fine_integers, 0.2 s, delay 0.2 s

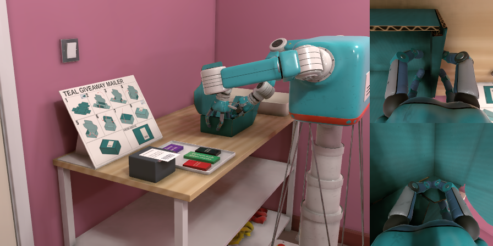R 487 -130 37, 75 2 -66, 48 -71 52, 2, tips 0 -8 123, 7 0 123, 0 8 123, -8 0 122. L 464 97 42, 21 1 -98, -69 71 -14, 45, tips 0 29 124, 30 0 123, 0 -30 124, -29 0 123. Base. Camera -304 1642 535, 50 -82 -27, -86 -52 0
48731,-12984,3662,24182,10125,10946,208,0,-752,12291,725,0,12284,0,796,12303,-829,0,12234,46432,9655,4181,-11189,27176,-1057,4549,0,2926,12358,2987,0,12325,0,-2963,12360,-2920,0,12328,0,0,0

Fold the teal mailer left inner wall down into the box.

48748,-13279,3188,23954,10079,11080,0,0,-705,12192,578,0,12185,0,647,12204,-734,0,12137,46517,9610,4126,-11185,27178,-1038,2097,0,1585,12358,1758,0,12324,0,-1631,12362,-1694,0,12329,-2,1,5
